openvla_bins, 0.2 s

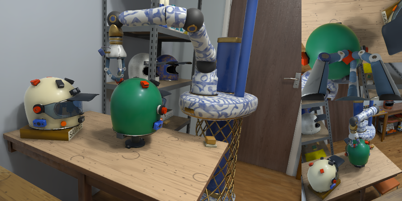R -156 -102 962, -2 97 22, -44 -21 87, 16, tips 0 -18 145, 9 5 142, -14 14 146. Base. Camera 429, 5 -98 -21

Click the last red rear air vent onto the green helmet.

129 129 128 127 128 127 1 128 137 120 117 122 117 139 122 116 128 128 128
